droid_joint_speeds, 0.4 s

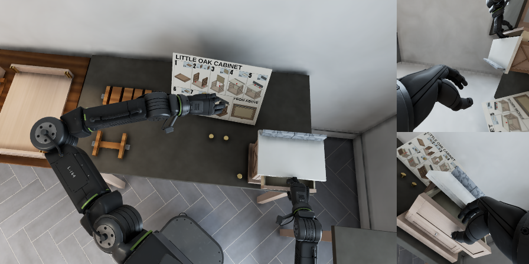R joints 22 32 -31 108 37 -50 2, 548 -106 1067, 29 18 -94, 75 56 34, 28, tips 13 15 104, 19 57 105, 4 54 104, -8 34 49, -18 34 45. L joints 119 86 -112 124 85 -25 -30, 519 269 1313, 71 0 -71, -36 86 -35, 28, tips 13 -19 104, 20 -59 105, 5 -60 106, -8 -34 55, -18 -33 50. Torso joints 913. Base. Camera 208 68 2087, 25 22 -94, 67 -75 1

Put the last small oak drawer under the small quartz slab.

[0.00, 0.00, 0.00, 0.00, 0.00, -0.01, 0.00, 0.62, 0.000, 0.012, 0.000, 0.000, 0.000, 0.000, 0.003, 0.011, 0.000, 0.000, 0.000, 0.003, 0.001, 0.000, 0.005, 0.00, 0.00, 0.00, -0.01, 0.01, 0.00, -0.01, 0.65, 0.000, 0.000, 0.000, 0.000, 0.000, 0.000, 0.000, 0.000, 0.000, 0.000, 0.000, 0.000, 0.000, 0.000, 0.000, 0.000, 0.000, 0.000, 0.000]
